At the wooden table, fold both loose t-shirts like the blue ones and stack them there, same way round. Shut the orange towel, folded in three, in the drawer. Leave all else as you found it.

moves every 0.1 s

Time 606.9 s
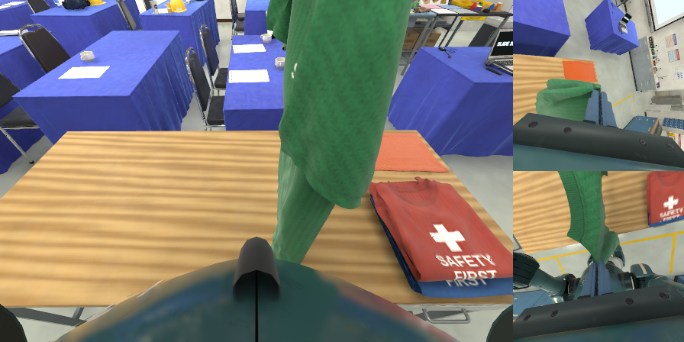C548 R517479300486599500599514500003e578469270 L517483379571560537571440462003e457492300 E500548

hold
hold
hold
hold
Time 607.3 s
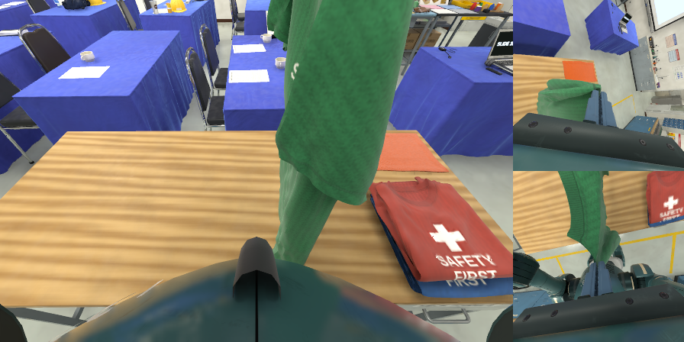C548 R517479300486599500599514500003e578469270 L517483379571560537571440462003e457492300 E500548

hold
hold
hold
hold
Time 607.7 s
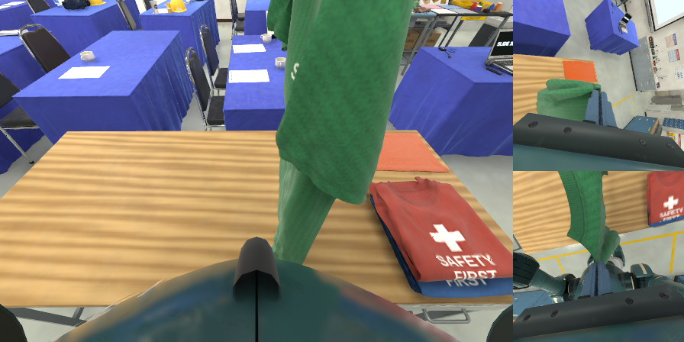C548 R517479300486599500599514500003e578469270 L517483379571560537571440462003e457492300 E500548

hold
hold
hold
hold
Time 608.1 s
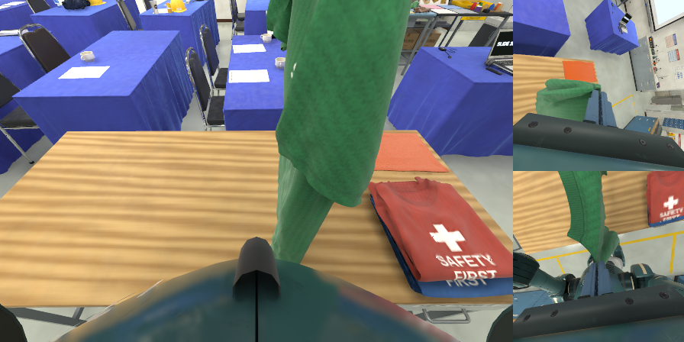C548 R517479300486599500599514500003e578469270 L517483379571560537571440462003e457492300 E500548

hold
hold
hold
hold
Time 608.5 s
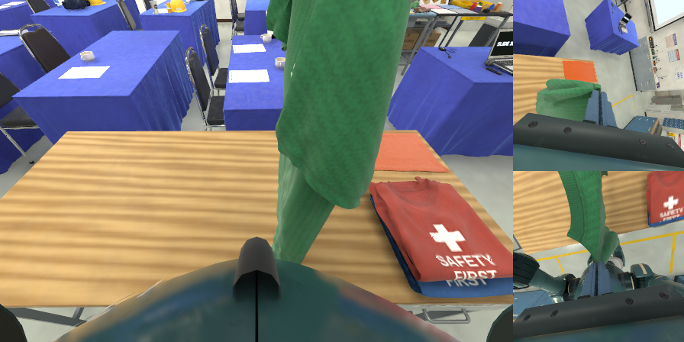C548 R517479300486599500599514500003e578469270 L517483379571560537571440462003e457492300 E500548

hold
hold
hold
hold
hold
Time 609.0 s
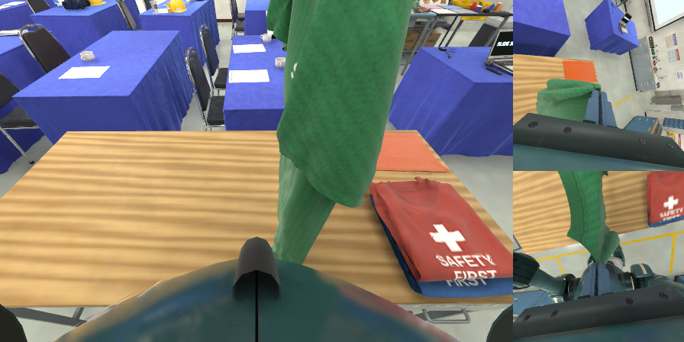C548 R517479300486599500599514500003e578469270 L517483379571560537571440462003e457492300 E500548

hold
hold
hold
hold
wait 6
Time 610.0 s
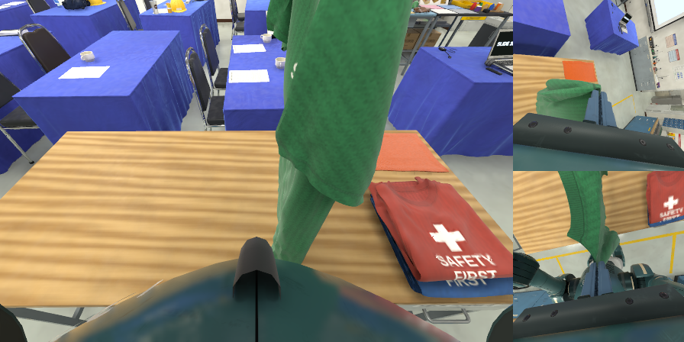C548 R517479300486599500599514500003e578469270 L517483379571560537571440462003e457492300 E500548

hold
R495504501500500499500e497502506 L494504501500499501500
R489508503500500498500e494503511 L488508502499499501500
R486510504500499498500e492502510 L483511503499499501500
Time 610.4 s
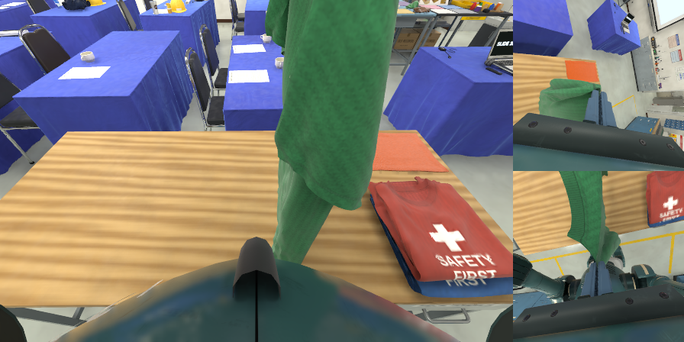C548 R514481301488599500599512500003e577469272 L514485380570561537572441464003e451493302 E500548

R487510503500499498500 L484510503499499501500
R488510502500500498500 L487510501499498501500
R489509502500500498500 L488509500499498501500
R488510502500499498500 L486510501499499501500
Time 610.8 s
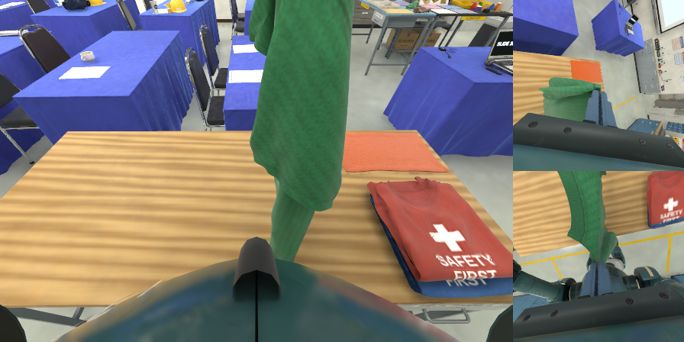C548 R509486302491600500600509501003e573470274 L508489380568563538574442466003e440495304 E500548

R487511501500499497500 L486511502499499502500
R488510501 L488511501498499502500
R490510500500500498500 L489510500
R490511500501500498500 L488511500499500501500
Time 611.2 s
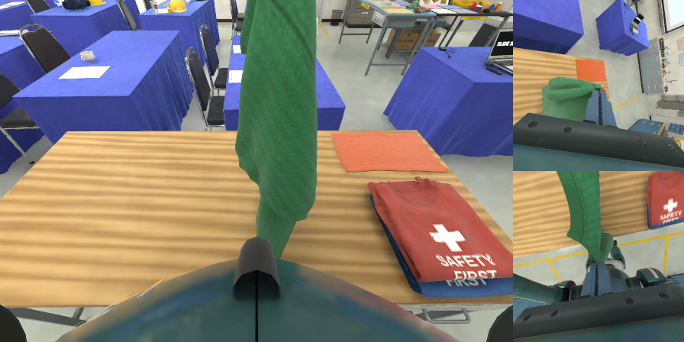C548 R504490302494600500600506501003e569470276 L503494381566565538575442468003e434498305 E500548

R488511500501500498500 L488511500499499501500
R488511500501500498500 L488511500499499501500
R489511500e492498499 L488511500499500501500
R490511500500500498500 L489512500499500501500
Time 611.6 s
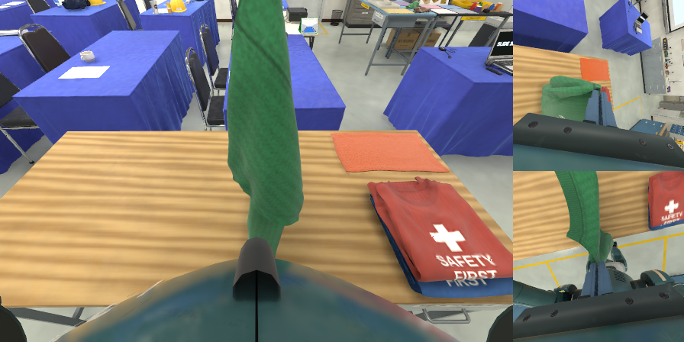C548 R499496303497600501600503501003e566469277 L498499381564567537576443470003e428500306 E500548

R490511500501500498500 L489512500499499501500
R489512501501500498500 L489512501499499501500
R489512500500500498500 L490511501498500501500
R490512500500500498500 L490512500e489503498
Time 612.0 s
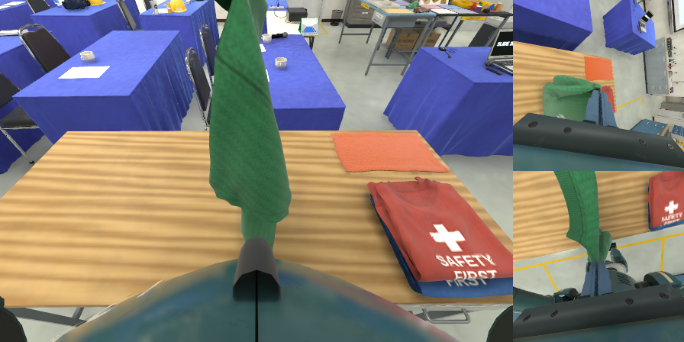C548 R494501303501600502600499501003e562470278 L493505381563569536578444471003e423503306 E500548

R490512500501500498500 L490512499499499501500
R490512500501500498500 L489512500499499501500
R490512500501500498500 L490513500
R490513500 L491513500499500501500
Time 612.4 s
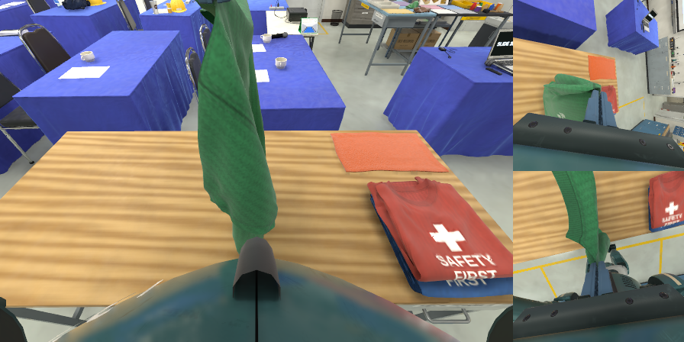C548 R490506303504600503600496501003e558470279 L489510381562570536578444473003e417505305 E500548

R491512500500500498500 L492512500499499501500
R494507499 L495508500499499501500
hold
hold
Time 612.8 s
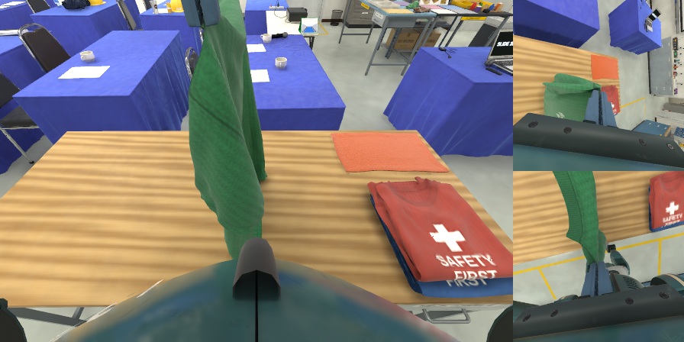C548 R487509303505600503600494502003e555471280 L487513381561571536579445474003e415507305 E500548

R501499500
hold
hold
hold
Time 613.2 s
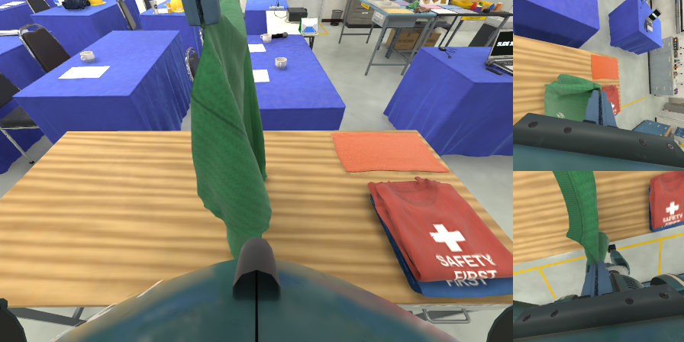C548 R488509303505600503600495502003e555471280 L487513381561571536579445474003e415507305 E500548

hold
hold
hold
hold
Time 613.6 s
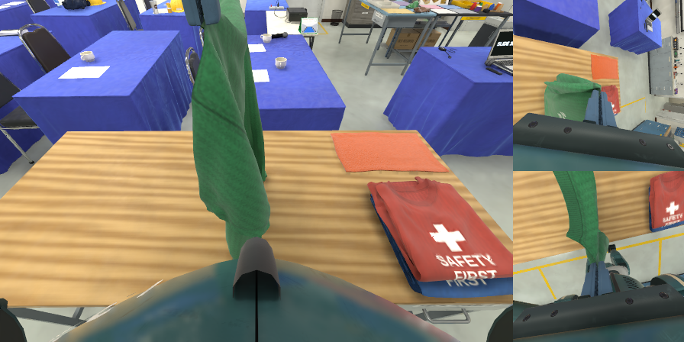C548 R488509303505600503600495502003e555471280 L487513381561571536579445474003e415507305 E500548

R500501500 L500501500
R500505500e500503497 L500505500e500504500
R500510500e500509497 L499510500e500510500
R500515500e500515498 L499515500e500516500
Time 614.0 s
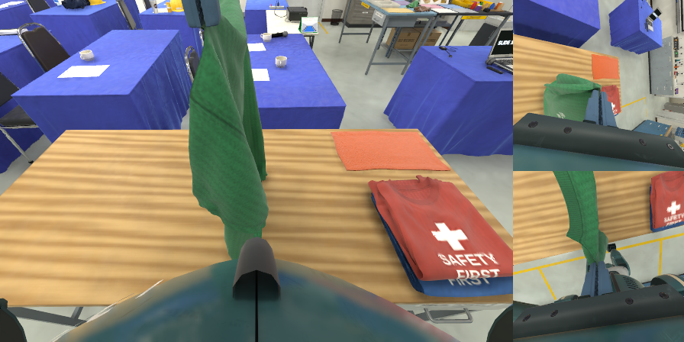C548 R488509303505600503600495501003e555469279 L487513381561571536579445474003e415506305 E500548

R500520500e501519500 L500519500e500520500
R500524500e502521501 L500524500e499522500
R500525500e502521501 L500525500e498523500
R500522500e501520500 L500522500e499521500
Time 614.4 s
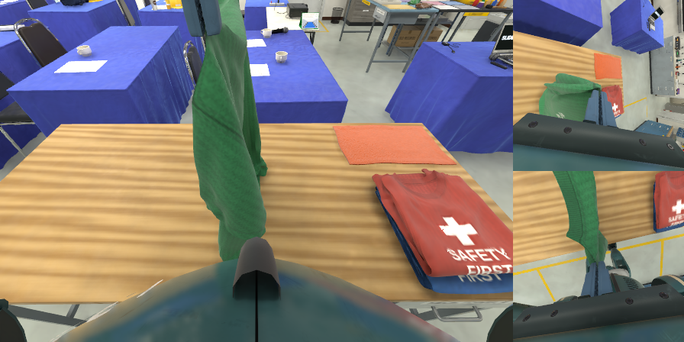C548 R488511303505600503600495502003e556469279 L487515381561571536579445474003e414507305 E500548

R500520500e501520500 L500519500e500520500
R500519500e501520500 L500520500e500520500
R500519500e500520500 L500519500e501519500
R500519500e500520500 L500520500e500520500
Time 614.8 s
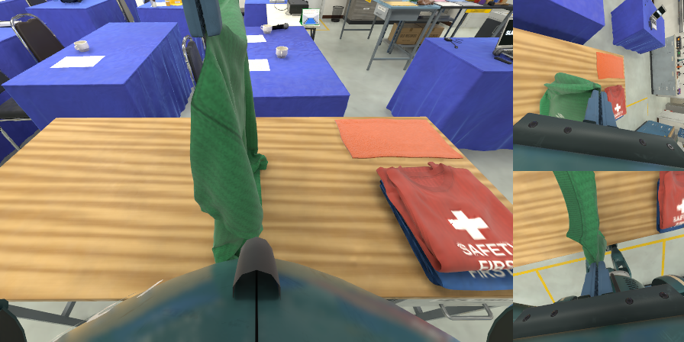C548 R488511303505600503600495501003e556469279 L487515381561571536579445474003e414507305 E500548

R500519500e500520500 L500519500e500519500
R500520500e500520500 L500520500e500520500
R500519500e500520499 L500519500e501520500
R500520500e500520499 L500520500e500520500
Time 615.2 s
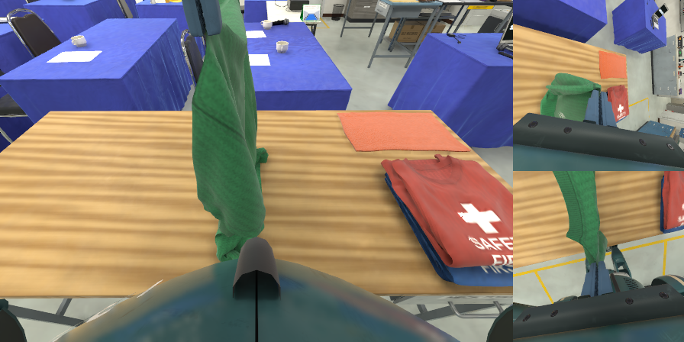C548 R488511303505600503600495501003e556469279 L487515381561571536579445474003e414507305 E500548

R500520500e501520500 L500520499e500520500
R500520500e501520500 L500520500e500520500
R500519500e500520500 L500519500e500520500
R500520500e500520500 L500519500e500520500
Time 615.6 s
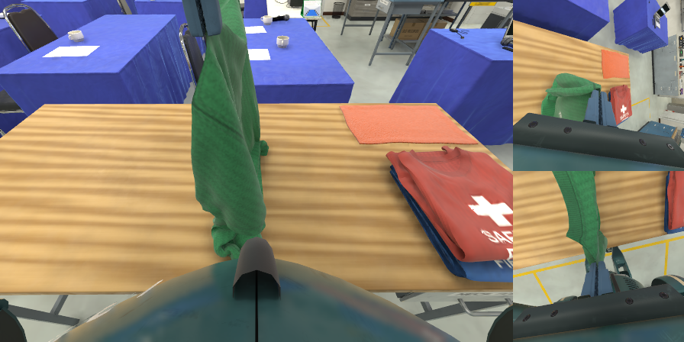C548 R488511303505600503600495501003e556471279 L487515381561571536579445474003e414508305 E500548

R500520500e500520500 L500520500e500520500
R500519500e500520500 L500520500e500519500
R500519500e500520499 L500519500e500519500
R500518500e500520499 L500517500e501519500
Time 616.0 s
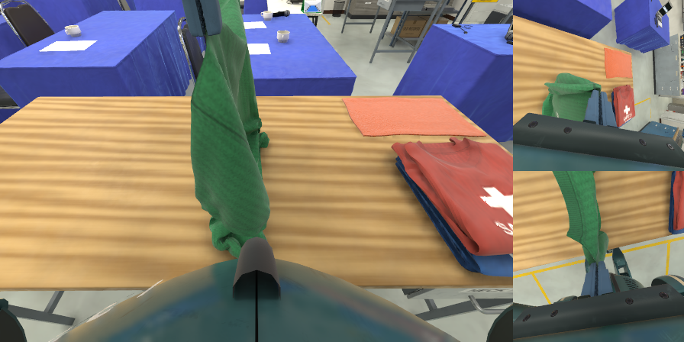C548 R488511303505600503600495501003e556469279 L487515381561571536579445474003e414507305 E500548

R500514500e499519498 L500514500e503517500
R500508500e499513498 L500509500e503511500
R500503499e500505499
Re501500500
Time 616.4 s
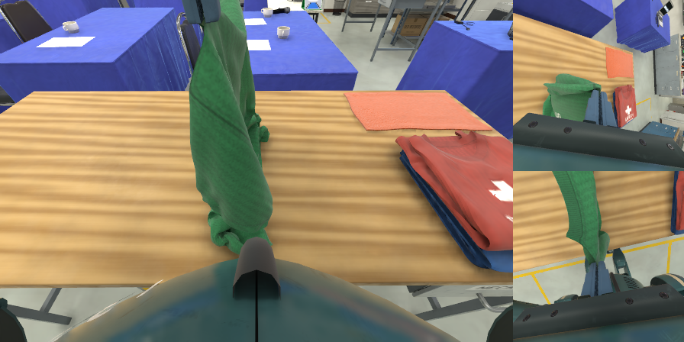C548 R488509302505600503600495502003e555470279 L487513381561571536579445474003e415507305 E500548

R500501500
hold
hold
hold
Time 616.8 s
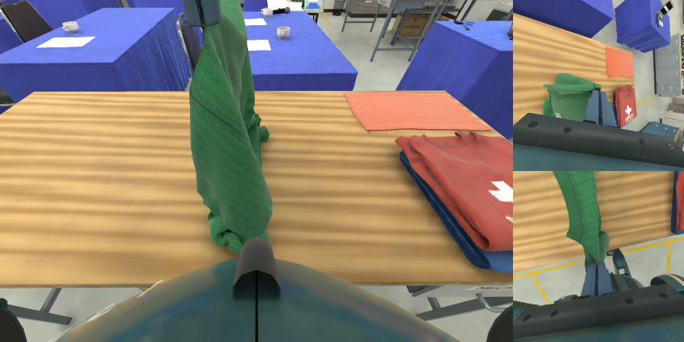C548 R488509303505600503600495501003e555470279 L487513381561571536579445474003e415507305 E500548

hold
hold
B500501500
B500505500
B500509500
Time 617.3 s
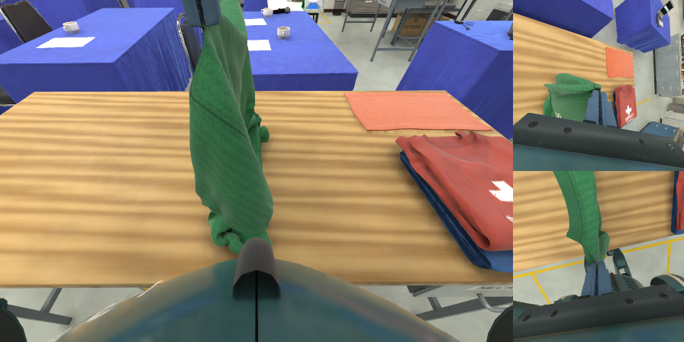C548 R488509303505600503600495502003e555470279 L487513381561571536579445474003e415507305 E500548

B500514500
B501518501
B501521501
B500524500
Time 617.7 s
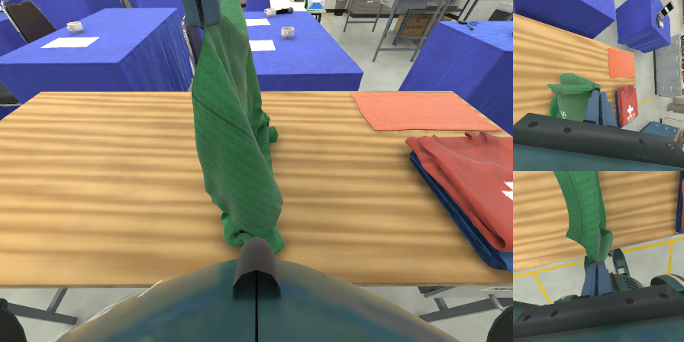C548 R488509303505600503600495502003e555470279 L487513381561571536579445474003e415507305 E500548

B500527500
B501530501
B501533501
B501535501
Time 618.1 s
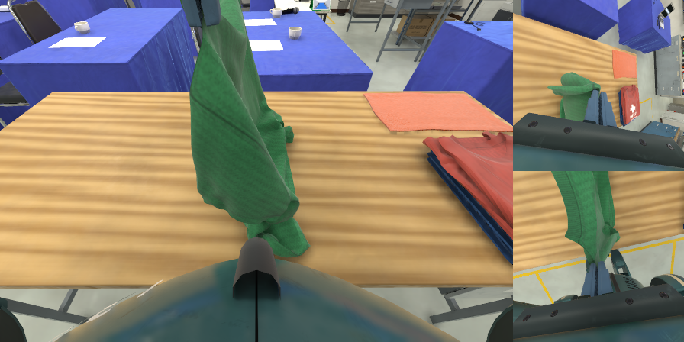C548 R488509303505600503600495502003e555470279 L487513381561571536579445474003e415507305 E500548

B500536500
B500537500
B501537501
B501537501
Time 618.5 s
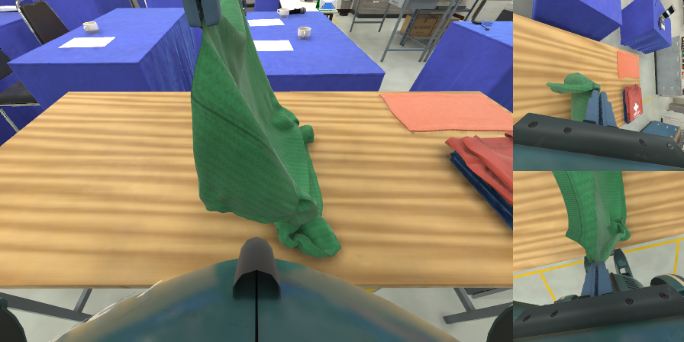C548 R488509303505600503600495502003e555470279 L487513381561571536579445474003e415507305 E500548

B501537501
B501537501
B501535501
B500533500
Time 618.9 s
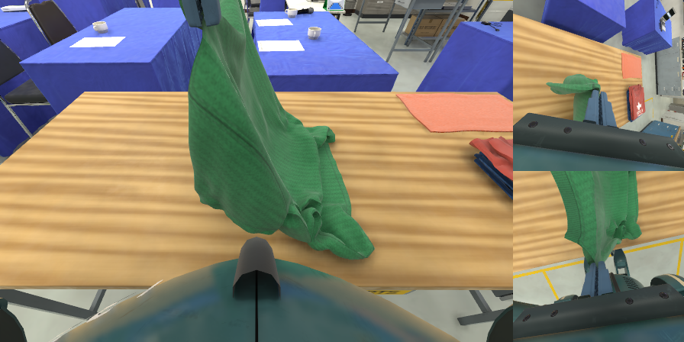C548 R488509303505600503600495502003e556470279 L487513381561571536579445474003e415507305 E500548

B500531500
B501528501
B501525501
B500522500
